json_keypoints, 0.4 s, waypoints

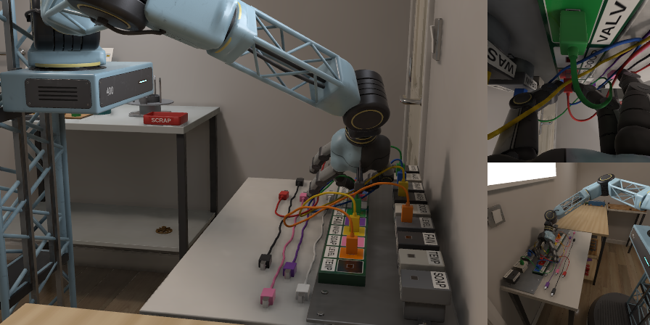R 683 24 59, -1 70 -71, -100 3 4, 11, tips 0 -20 175, 30 94 177, 0 15 177, -30 95 176. Base. Camera 673 -1274 394, -17 96 -22, 98 18 0
{"arm": {"points": [684.0, -60.2, 144.4, 699.0, 23.7, 58.4, 667.7, 24.6, 59.5], "thumb": [0.0, -19.6, 175.1], "index": [30.3, 94.1, 176.6], "middle": [0.0, 15.1, 177.4], "ring": [-30.3, 94.9, 175.9]}, "base": [0.0, 0.0, 0.000]}

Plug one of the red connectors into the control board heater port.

{"arm": {"points": [683.8, -58.3, 136.4, 693.1, 25.7, 50.6, 673.0, 26.2, 51.3], "thumb": [0.0, -1.7, 168.1], "index": [30.3, 95.0, 176.7], "middle": [0.0, -13.1, 163.4], "ring": [-30.3, 95.0, 175.8]}}
